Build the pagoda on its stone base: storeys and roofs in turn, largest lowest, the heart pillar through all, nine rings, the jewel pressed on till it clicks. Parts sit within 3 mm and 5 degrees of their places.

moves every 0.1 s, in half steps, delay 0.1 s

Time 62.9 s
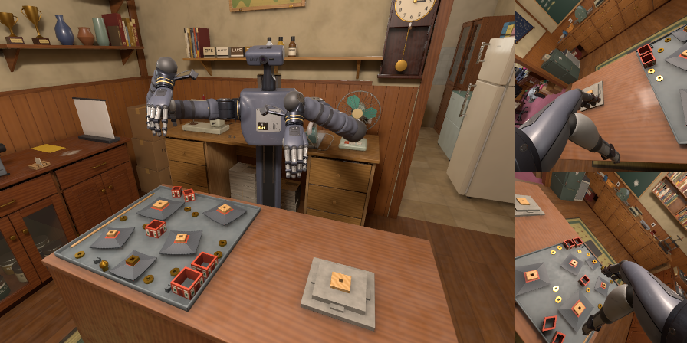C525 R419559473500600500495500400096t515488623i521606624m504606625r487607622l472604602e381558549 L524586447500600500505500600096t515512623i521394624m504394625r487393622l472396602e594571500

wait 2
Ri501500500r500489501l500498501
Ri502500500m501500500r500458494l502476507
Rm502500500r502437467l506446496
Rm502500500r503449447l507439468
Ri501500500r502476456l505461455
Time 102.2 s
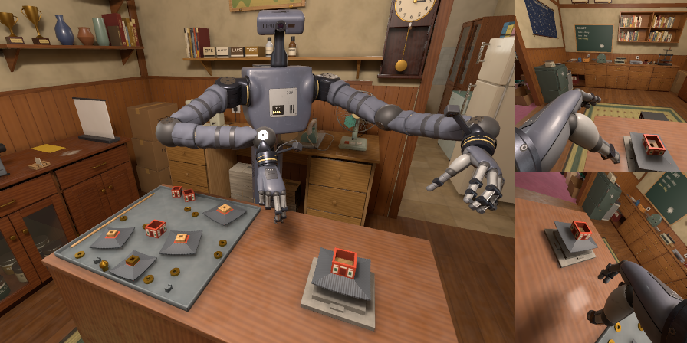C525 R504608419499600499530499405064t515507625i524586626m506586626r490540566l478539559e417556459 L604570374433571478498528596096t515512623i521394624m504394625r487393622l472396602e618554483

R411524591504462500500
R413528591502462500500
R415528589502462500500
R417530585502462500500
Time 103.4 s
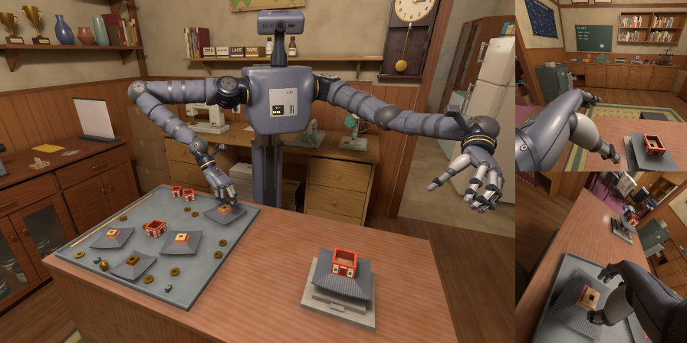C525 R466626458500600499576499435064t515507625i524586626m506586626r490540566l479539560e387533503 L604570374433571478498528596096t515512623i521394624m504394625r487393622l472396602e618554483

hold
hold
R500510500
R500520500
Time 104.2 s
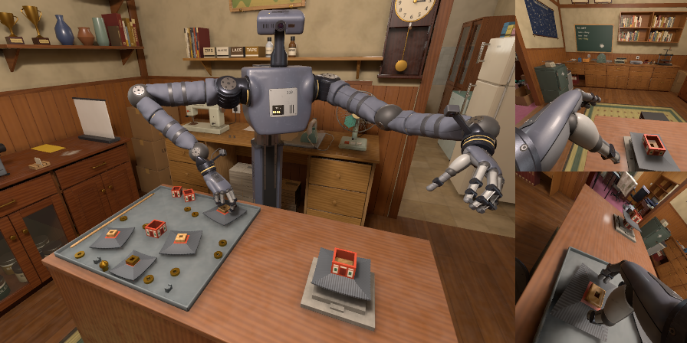C525 R466633458500600501576500435064t515507625i524586626m506586626r490540566l479539560e388537500 L604570374433571478498528596096t515512623i521394624m504394625r487393622l472396602e618554483

R500508500
R500502500
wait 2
Rt500508500i500493500m500491500
Rt500511500i500489500m500488500
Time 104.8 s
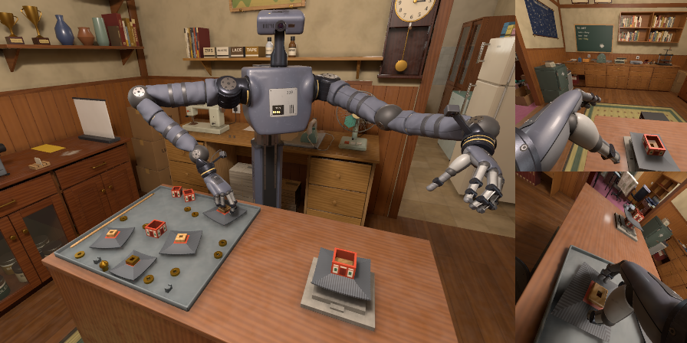C525 R466633458500600501576500435061t515509625i524585626m506585626r490540566l479539560e388537499 L604570374433571478498528596096t515512623i521394624m504394625r487393622l472396602e618554483

Rt500511500i500490500m500487500
Rt500510500i500488500m500487500
Rt500510500i500494500m500494500
Rt500498499i500493499m500493499
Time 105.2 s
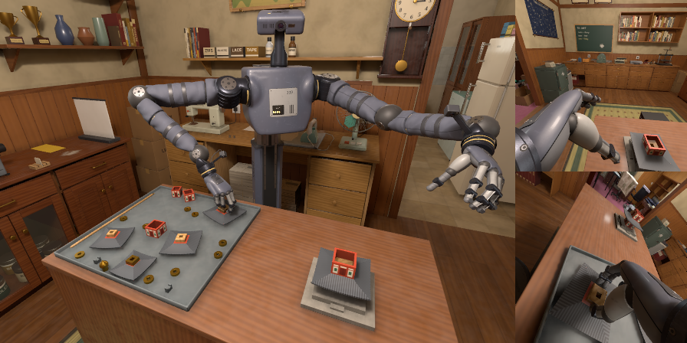C525 R466633458500600500576500435035t515520625i524571626m506571626r490540566l479539560e388537499 L604570374433571478498528596096t515512623i521394624m504394625r487393622l472396602e618554483

Rt501502499i500497499m500497499
Rt501510498i499494499m500494498r500500498l500501498
Rt502520496i499493499m500494498r500500497l501500497
Rt501522495i499492498m500493497l501500497
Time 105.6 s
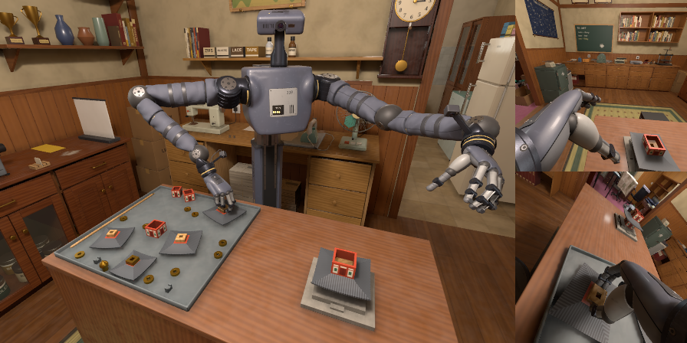C525 R466633458500600500576500435033t515520624i523569625m506568625r490540565l479539558e388537499 L604570374433571478498528596096t515512623i521394624m504394625r487393622l472396602e618554483

R500490500t501522495i499490497m500491497r500500497l501501497
R502474498i499489497m500490497r500500497l501500497
R510458490500502500500t502520495l500500498
R522448480500506500500r500500497l500500498
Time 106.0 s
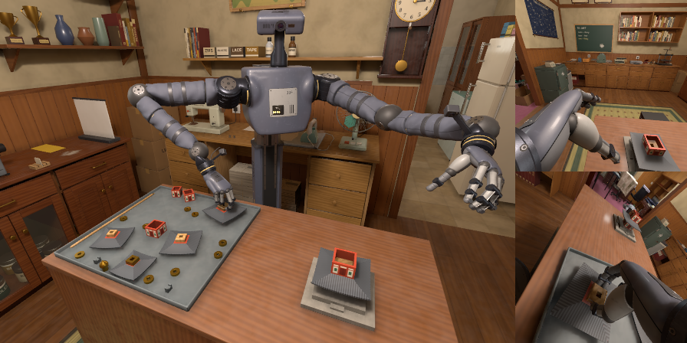C525 R466628457500600501576500435032t514521624i524568625m507568625r491540561l479539555e387535501 L604570374433571478498528596096t515512623i521394624m504394625r487393622l472396602e618554483

R538446464500516500500
R554448446500524500500r500500497l500501498
R568452428500532500500
R579456417500536500500e547554398
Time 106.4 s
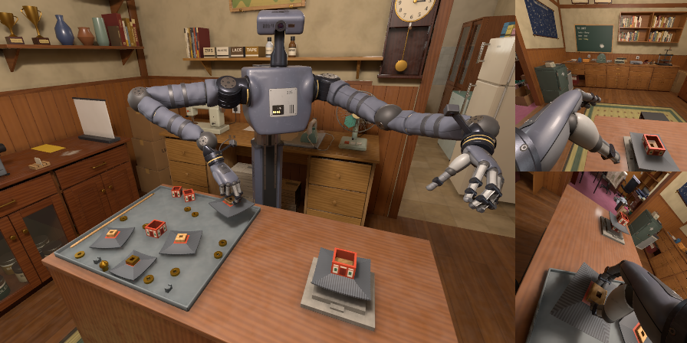C525 R480615444500600501560500420032t515521624i524568625m507568625r491540558l479540552e391542491 L604570374433571478498528596096t515512623i521394624m504394625r487393622l472396602e618554483

R585460413500538500500r499501498l500501499
R587464411498538500500
R587468411498538500500
R587472411500538502500r500502499l500501499
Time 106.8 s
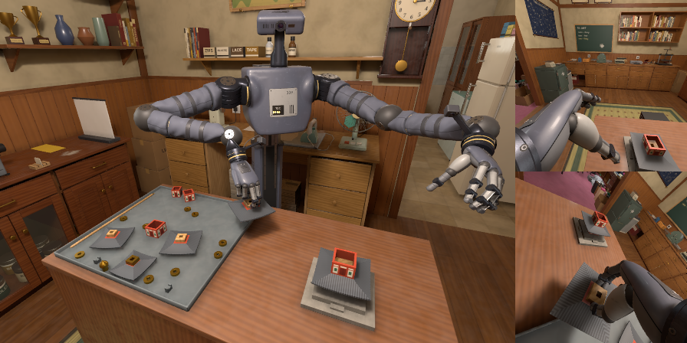C525 R499608424501600501535500406032t515521624i524568625m507568625r490541557l478541552e408552467 L604570374433571478498528596096t515512623i521394624m504394625r487393622l472396602e618555483

R589476411500540502500e613524407
R591478409498540500500e619512419
R589480409498538500500e622508433
R589482409498538500500e626504445
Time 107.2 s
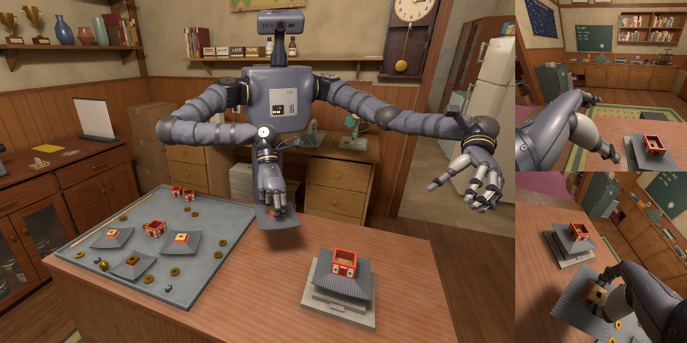C525 R520603404501600501505501400032t515521624i524568625m507568625r490543556l478542551e435556449 L604570374433571478498528596096t515512623i521394624m504394625r487393622l472396602e618554483

R589486409498538500500e636500455
R589490407498538502500e644494467
R583492413498536502500e642488481
R575496421498532500500e632484495
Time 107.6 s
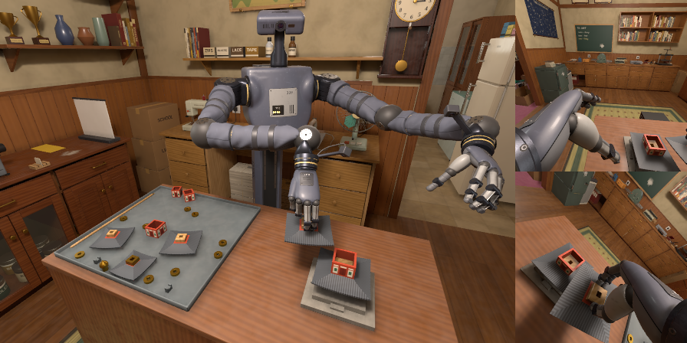C525 R537601386500600501480501402032t515521624i524568625m507568625r490543556l478542551e466554441 L604570374433571478498528596096t515512623i521394624m504394625r487393622l472396602e618554483

R564498430498528500500
R552502440498520500500
R540506452496514500500
R526514468
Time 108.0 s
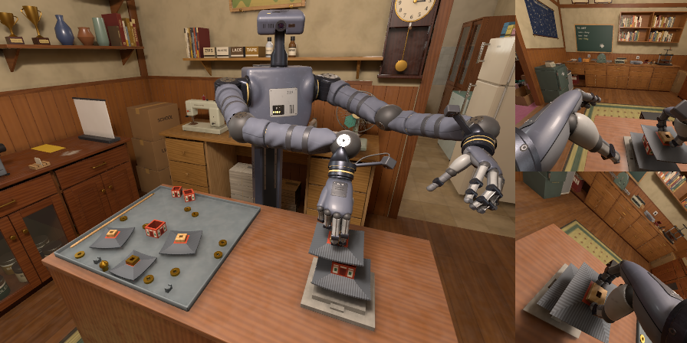C525 R550601374501600501463501407032t515521624i524568625m507568625r490543556l478542551e493551444 L604570374433571478498528596096t515512623i521394624m504394625r487393622l472396602e618554483

R514516480
R502512488
hold
Rt503521495m499490496
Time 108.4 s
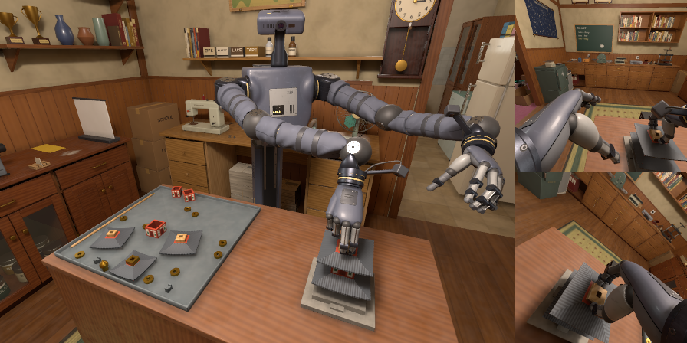C525 R552603371500600500463500407032t515521624i524568625m507568625r490543556l478542551e498550447 L604570374433571478498528596096t515512623i521394624m504394625r487393622l472396602e618554483

hold
hold
R500502500500498502500
R500504498498496504500
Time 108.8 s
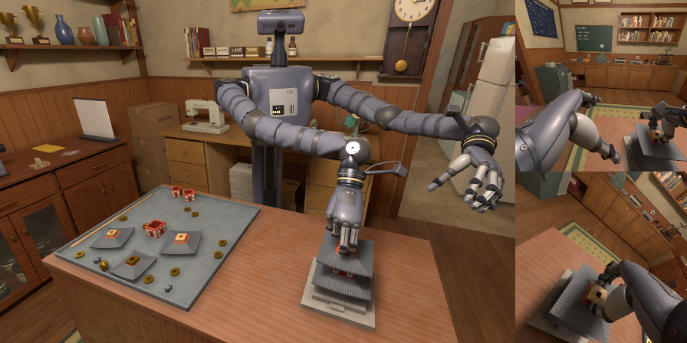C525 R552604371500600500464500407032t515521624i524568625m507568625r490543556l478542551e499551447 L604570374433571478498528596096t515512623i521394624m504394625r487393622l472396602e618554483

R500506500
R500508500
R498508500
R500506500
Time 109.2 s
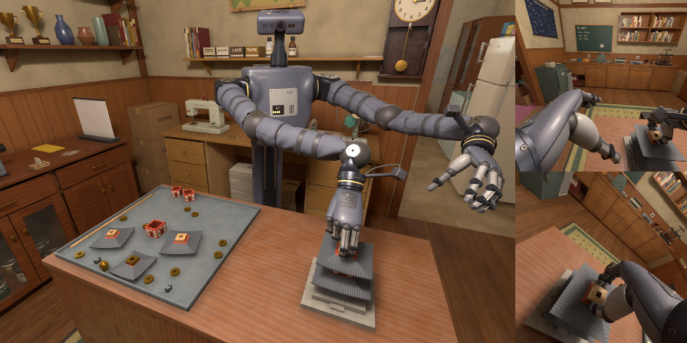C525 R552606371499600499465498406032t515521624i524568625m506568625r490543556l478542551e499552447 L604570374433571478498528596096t515512623i521394624m504394625r487393622l472396602e618554483

R500508500
R500506502
hold
R500502500
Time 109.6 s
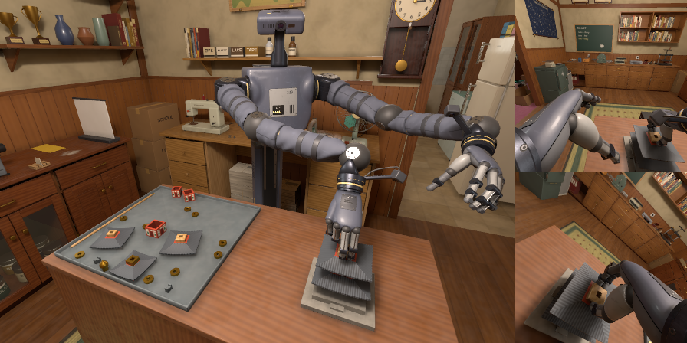C525 R552607371499600499465498406032t516521624i524568625m506568625r490543556l478542551e499552447 L604570374433571478498528596096t515512623i521394624m504394625r487393622l472396602e618554483

hold
hold
R500500500t501513497i499493498m499494498
R498498500t500503500i500498500m500498500
Rt500499500i500501500m500501500
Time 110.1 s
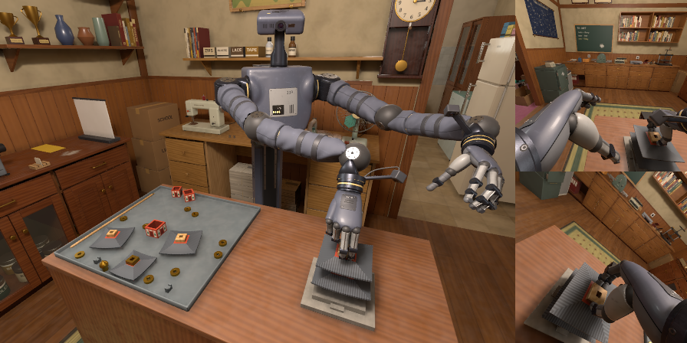C525 R552607371499600499465499406032t515521624i524568625m506568625r490543556l478542551e499552447 L604570374433571478498528596096t515512623i521394624m504394625r487393622l472396602e618554483

R498494500t500498500i500503500m500503500e498492496
R496480502t500497500i500504500m500504500e488484492
R488466506t500496500i500506500m500507500r500500501l500500501
R462472516t500488500i500513500m500514500r500500503l501498503
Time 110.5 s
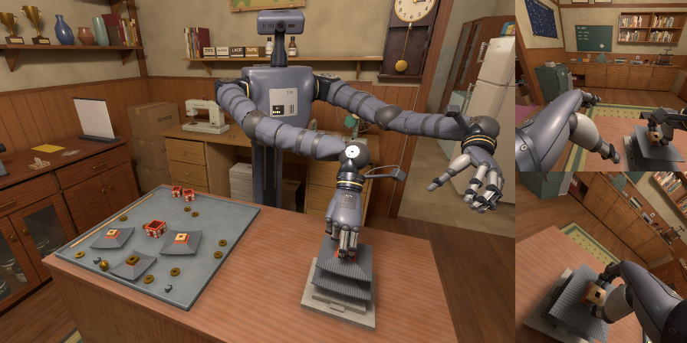C525 R551604371499600499465498406039t515518624i524572625m506572625r490543556l478542551e496550445 L604570374433571478498528596096t515512623i521394624m504394625r487393622l472396602e618554483

R434484528t500491500r500499503l501497504
R408494537t500494500i500508500r500498507l500499503
R394500545t500499500r500499504l500499502
R388504549r500500504l500500502e366510501
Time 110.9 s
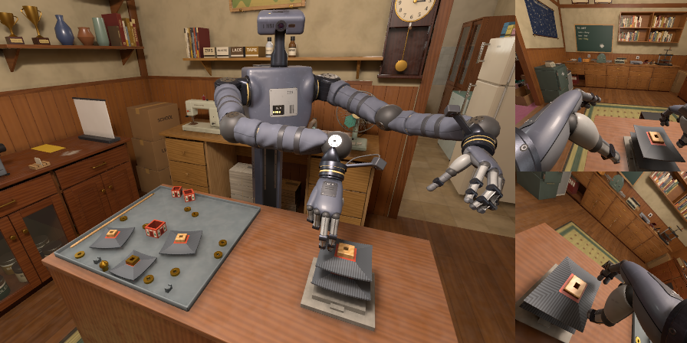C525 R532600379499600498465498406061t515508625i524584625m506585625r490541562l478540555e469553441 L604570374433571478498528596096t515512623i521394624m504394625r487393622l472396602e618554483

R386506551r500500502e368504513
R386508551r500500502l500500502
R386510549r500500502
R384512549504500500500r500500502l500500502
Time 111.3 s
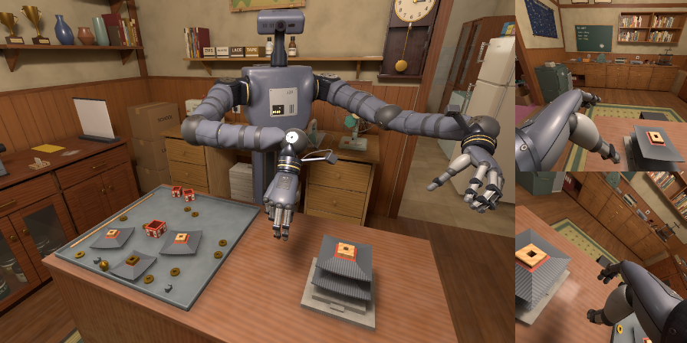C525 R510602388499600498465498406061t515509625i524584625m506585625r490541564l478540557e441554446 L604570374433571478498528596096t515512623i521394624m504394625r487393622l472396602e618554483

R384512549r500499501
R386512549502498500500e390484559
R388514549l501500501
R388514549
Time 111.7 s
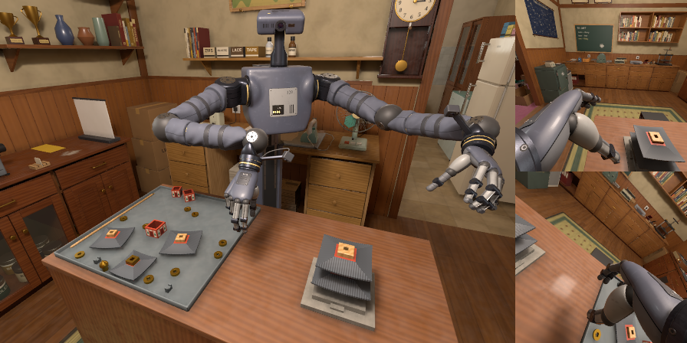C525 R481605400499600499466499406061t515509625i524584625m506585625r490540566l478540559e417552459 L604570374433571478498528596096t515512623i521394624m504394625r487393622l472396602e618554483

R388516549
R388518549l500499501
R388518549
R388520547
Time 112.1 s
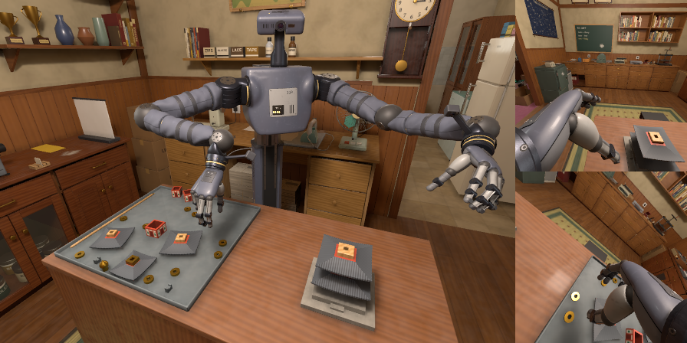C525 R459608410499600499466499406061t515509625i524584625m506585625r490540566l479539560e398546479 L604570374433571478498528596096t515512623i521394624m504394625r487393622l472396602e618554483

R388522547
R390524549502500498500
R390526549
R394530545
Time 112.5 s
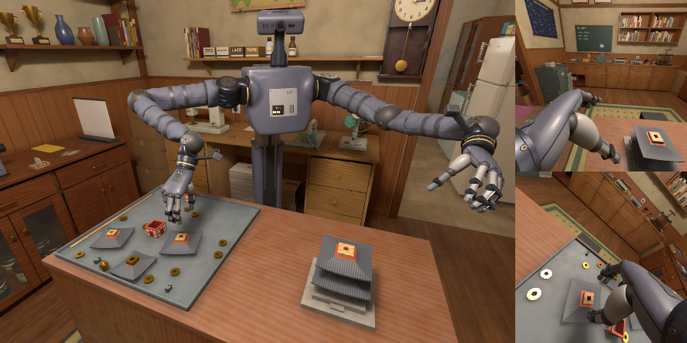C525 R431614422500600500466500406061t515509625i524584625m506585625r490540566l479539560e388535500 L604570374433571478498528596096t515512623i521394624m504394625r487393622l472396602e618554483

R400532543
R416534537e492474552
R434534530
R454534518
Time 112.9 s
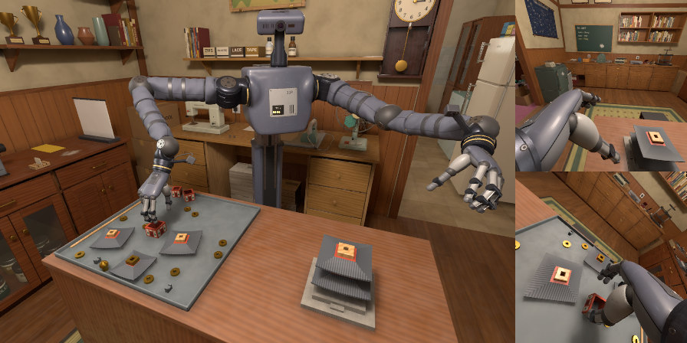C525 R412622430500600500466500406061t515509625i524584625m506585625r490540566l479539560e386529511 L604570374433571478498528596096t515512623i521394624m504394625r487393622l472396602e618555483

R472532512
R490518506500498500500
R498504500
hold
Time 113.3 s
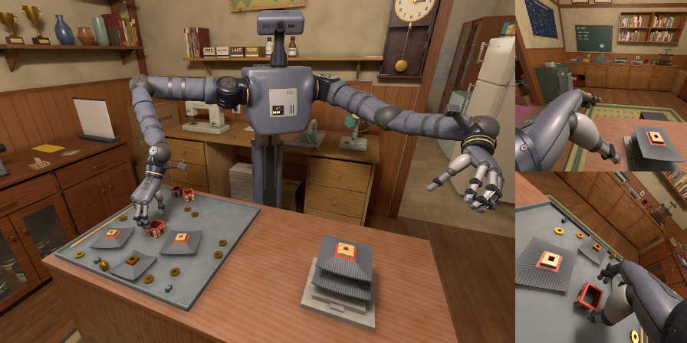C525 R408626431500600500467500406061t515509625i524584625m506585625r490540566l479539560e386529511 L604570374433571478498528596096t515512623i521394624m504394625r487393622l472396602e618555483

hold
hold
hold
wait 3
R502512500
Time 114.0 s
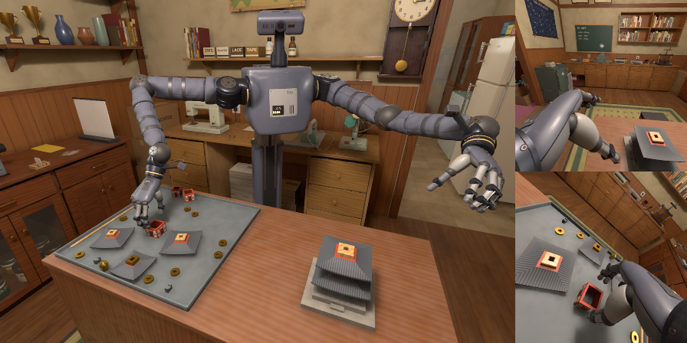C525 R408626431500600500467500406061t515509625i524584625m506585625r490540566l479539560e386529511 L604570374433571478498528596096t515512623i521394624m504394625r487393622l472396602e618555483

R500522500
R500528500
R498528500
R500524500
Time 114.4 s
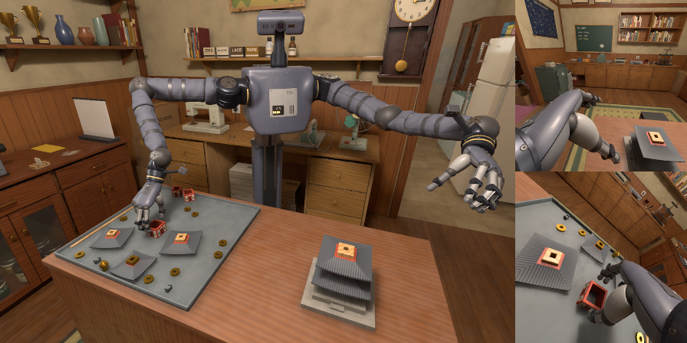C525 R408632431500600500467500406061t515509625i524584625m506585625r490540566l479539560e386531508 L604570374433571478498528596096t515512623i521394624m504394625r487393622l472396602e618555483

R500516502
R500508502
hold
hold
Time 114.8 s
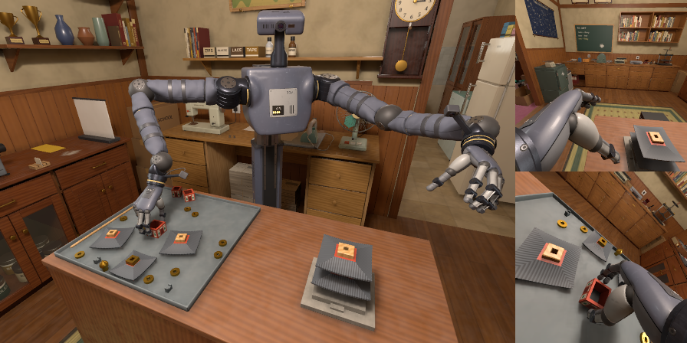C525 R408634431500600500467500406061t515509625i524584625m506585625r490540566l479539560e386532506 L604570374433571478498528596096t515512623i521394624m504394625r487393622l472396602e618555483

R500500500
Rt500504500i500496500m500496500
Rt500512500i500488500m500488500
Ri500488500m500488500
Rt500501500i500499500m500499500
Rt500506499i499499499m500499499r500500499l500501499
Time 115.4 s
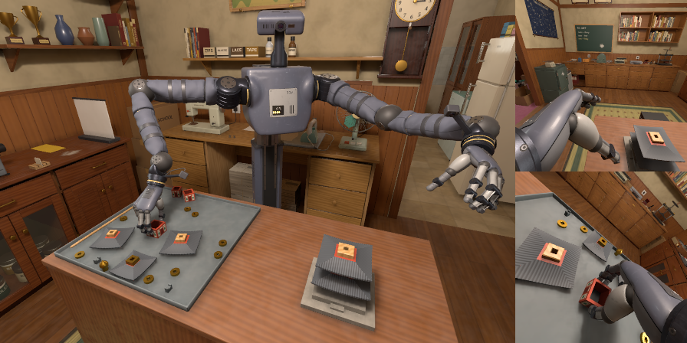C525 R408634431500600500467500406047t515515625i524577626m506577626r490540566l479539560e386532506 L604570374433571478498528596096t515512623i521394624m504394625r487393622l472396602e618555483

Rt501515498i499495499m500495498r500500497l501500497
R500496500t501520496i499490498m500490497
R502480500r500500497l501500497
R508462496t501519496i499488498m499488497r500500497l501500497
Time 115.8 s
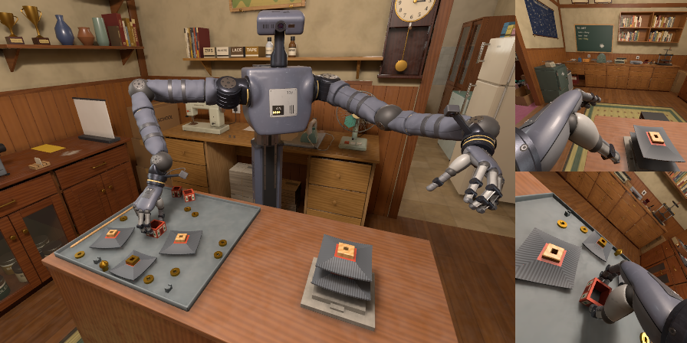C525 R409632431500600500467500406043t515518624i524576625m507576625r490540563l479539557e386531507 L604570374433571478498528596096t515512623i521394624m504394625r487393622l472396602e618555483

R524446490r500500497
R546438480r500500497l500500498
R572440468t501520496m500490498r500500497l500500498
R594444459
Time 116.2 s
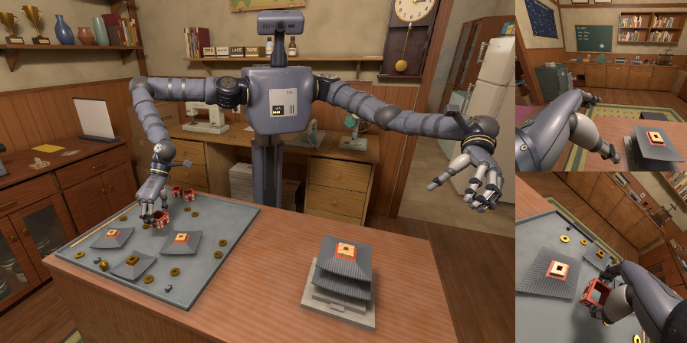C525 R419620427500600500466500406043t515518624i523575625m506575625r491540559l479539554e386531507 L604570374433571478498528596096t515512623i521394624m504394625r487393622l472396602e618555483

R606452455500502500500r500501498l500501498
R610458453
R612462451
R614466451r499501499l500501499e543540400
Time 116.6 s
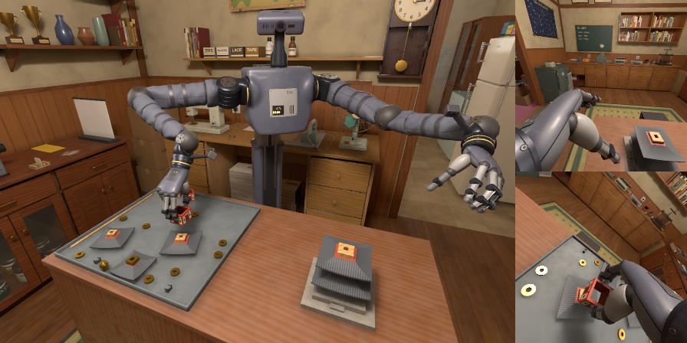C525 R443610416500600500466500406043t515518624i523575625m506575625r491540557l479540552e391540491 L604570374433571478498528596096t515512623i521394624m504394625r487393622l472396602e618555483

R614470451e557538396
R614470449e567536398
R614476453500502500500r500502499l500501499e579532401
R614476451
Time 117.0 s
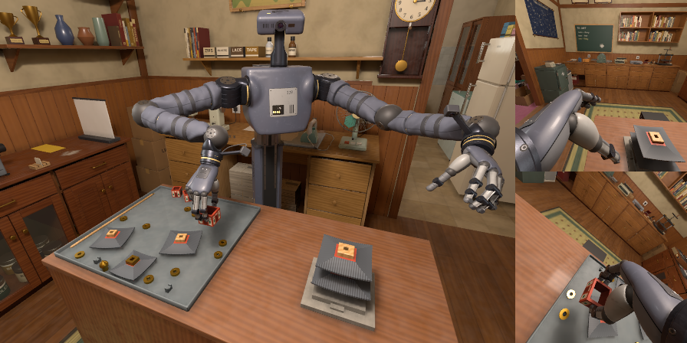C525 R472603404500600500465500406043t515518624i523575625m506575625r490542556l478541551e406548468 L604571374433571478498528596096t515512623i521394624m504394625r487393622l472396602e618555483

R616478451
R616480451
R616482451
R616484451500502500500e614500439
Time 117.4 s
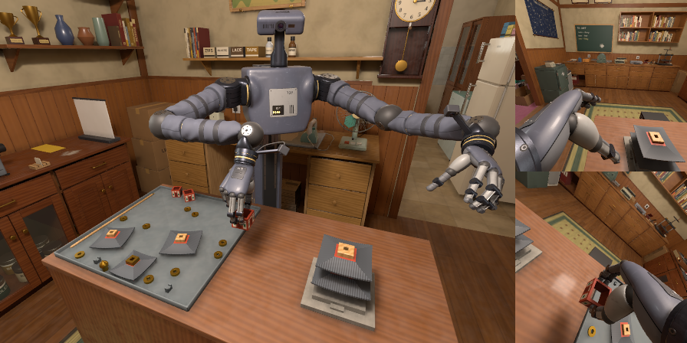C525 R498599393500600501465501406043t515518624i523575625m506575625r490543556l478542551e429552451 L604570374433571478498528596096t515512623i521394624m504394625r487393622l472396602e618555483

R618484449e620492447
R618484451e622494459
R618488451e622492471
R616490451
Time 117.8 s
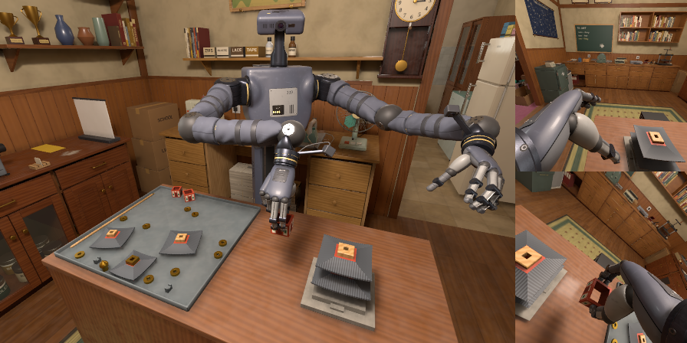C525 R524596382500600501464501407043t515518624i523575625m506575625r490543556l478542551e456550441 L604571374433571478498528596096t515512623i521394624m504394625r487393622l472396602e618555483

R612492453
R606494455
R590498461498502500500
R572502466
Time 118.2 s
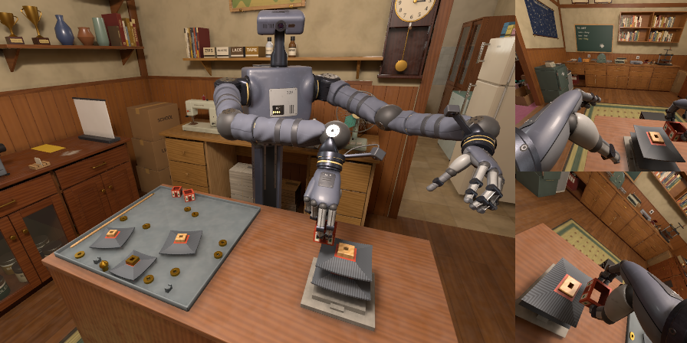C525 R546595373499600501463501407043t515518624i523575625m506575625r490543556l478542551e486547442 L604570374433571478498528596096t515512623i521394624m504394625r487393622l472396602e618555483

R548510478
R526516486
R510512492
hold
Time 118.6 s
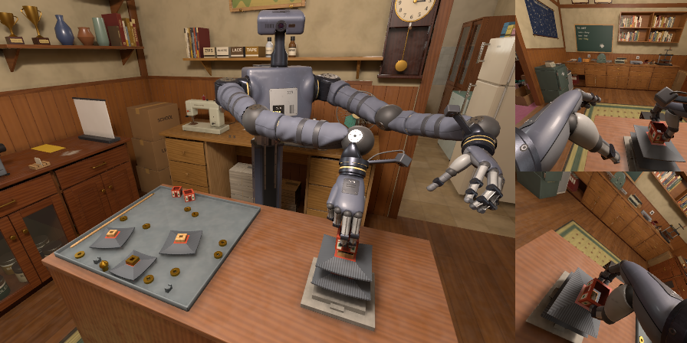C525 R552597371500600501463501407043t515518624i523575625m506575625r490543556l478542551e499547446 L604570374433571478498528596096t515512623i521394624m504394625r487393622l472396602e618555483

hold
hold
hold
R500504500
R500506500500500502500
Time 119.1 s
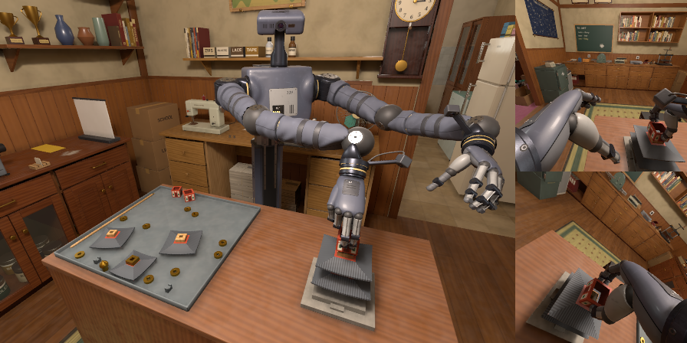C525 R552597371500600501463500407043t515518624i523575625m506575625r490543556l478542551e499547446 L604570374433571478498528596096t515512623i521394624m504394625r487393622l472396602e618554483

R500508500
R502510500
R500510500
R498510500
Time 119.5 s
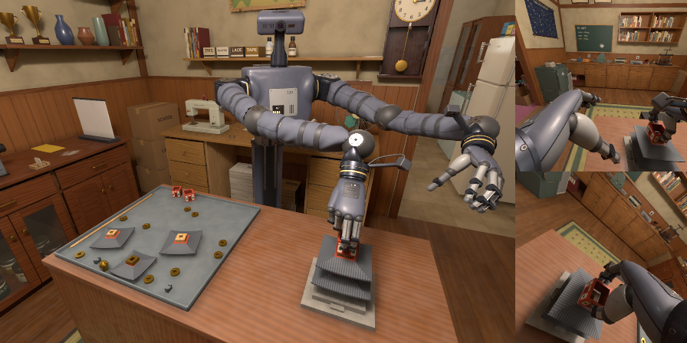C525 R552599371499600501463500407043t515518624i523575625m506575625r490543556l478542551e500548447 L604570374433571478498528596096t515512623i521394624m504394625r487393622l472396602e618554483

R498510500
R500510500
R500510500
R500508500
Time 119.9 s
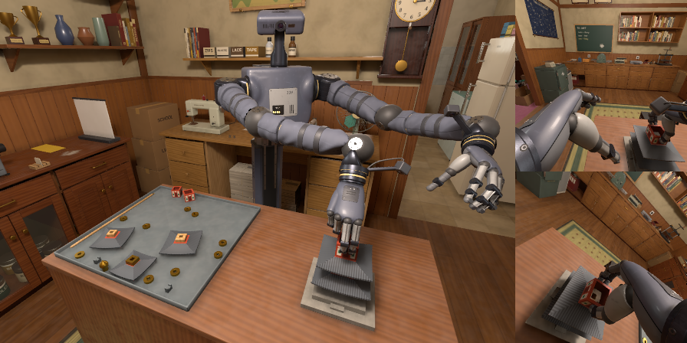C525 R552601371499600501463500407043t515518624i523575625m506575625r490543556l478542551e500549447 L604570374433571478498528596096t515512623i521394624m504394625r487393622l472396602e618554483

hold
hold
hold
R500500502t501510499i500495500m500495499
R500498502t501500500i500500501m500499500
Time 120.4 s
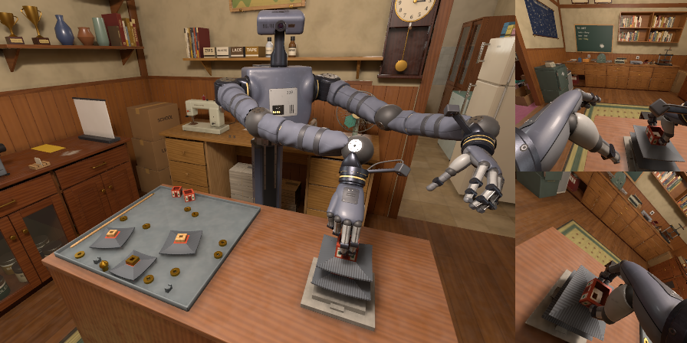C525 R552602371499600501463500407043t515518624i524575625m506575625r490543556l478542551e500549447 L604570374433571478498528596096t515512623i521394624m504394625r487393622l472396602e618554483

R498496500t500498500i500501500m500501500
R498492500t500498500i500503500m500503500
R498478500t500497500i500504500m500504500
R492464502t500494500i500506500m500506500r500499502l500499501
